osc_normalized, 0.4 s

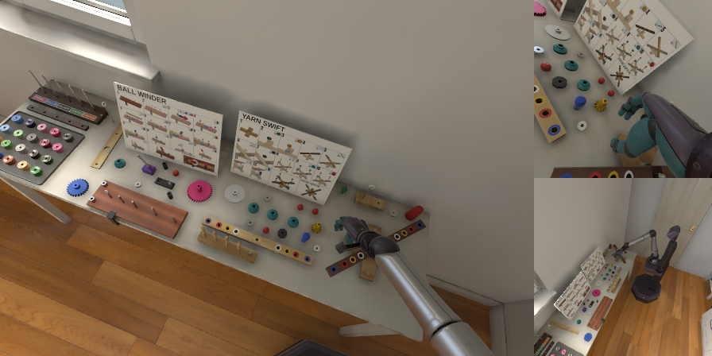R 542 212 126, -2 1 -100, 90 44 -1, 44, tips 15 17 124, 24 76 126, 6 77 125, -10 40 66, -21 39 59. Base. Camera 120 439 1058, 50 9 -86, 33 -94 10

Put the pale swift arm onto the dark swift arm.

[-0.182, 0.541, -0.060, -0.019, 0.000, -0.262, 0.09, 0.000, 0.000, 0.000, 0.000, 0.000, 0.000, 0.000, 0.000, 0.000, 0.000, 0.000, 0.000, 0.000, 0.000, 0.000, 0.000, 0.000, 0.000]
